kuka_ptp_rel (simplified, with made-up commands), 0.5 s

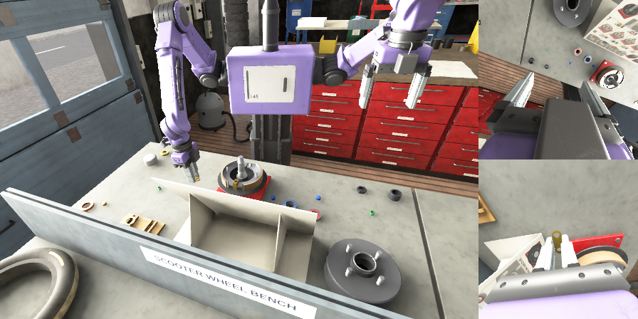R joints 148 11 -1 118 4 -32 -74, 446 -257 97, 3 11 -99, -98 20 -1, 17. L joints 151 40 44 81 -6 -123 68, 508 295 415, 0 0 -100, 0 -100 0, 94. Torso joints 821. Base. Camera 1104 50 672, -79 -16 -59, -15 99 -7

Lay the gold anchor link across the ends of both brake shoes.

R: PTP_REL {A1 13.03, A2 -11.48, A3 14.74, A4 11.15, A5 7.18, A6 -1.51, A7 14.40}
R: GRIP(0.0)
